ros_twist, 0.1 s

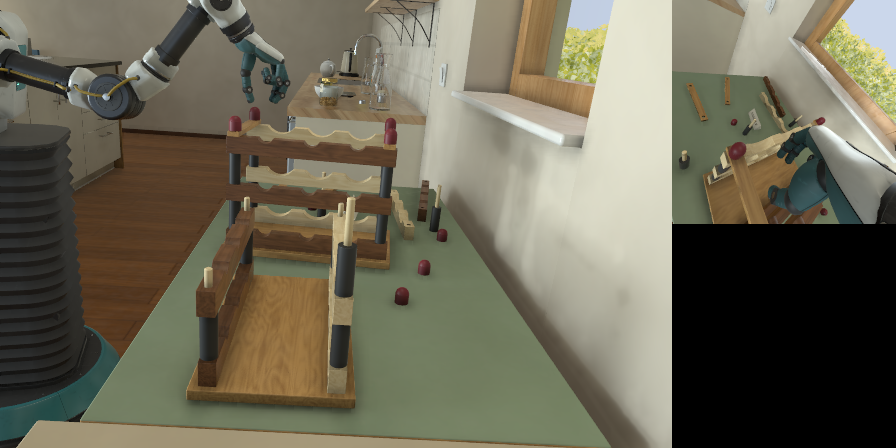R 656 -340 330, 1 2 -100, 96 27 1, 39, tips 15 20 125, 24 74 126, 6 74 125, -10 40 66, -22 39 59. Base. Camera 486 -1556 455, 27 91 -32, 96 -26 7

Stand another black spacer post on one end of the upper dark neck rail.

twist: {linear: {x: -0.006, y: 0.160, z: 0.045}, angular: {x: -0.01, y: -0.07, z: -0.11}}
gripper: {position: 0.039}
thumb: {thumb_x: 0.000, thumb_y: 0.000, thumb_z: 0.000}
index: {index_x: 0.000, index_y: 0.000, index_z: 0.000}
middle: {middle_x: 0.000, middle_y: 0.000, middle_z: 0.000}
ring: {ring_x: 0.000, ring_y: 0.000, ring_z: 0.000}
little: {little_x: 0.000, little_y: 0.000, little_z: 0.000}
cmd_vel: {linear: {x: 0.000, y: 0.000}, angular: {z: 0.00}}
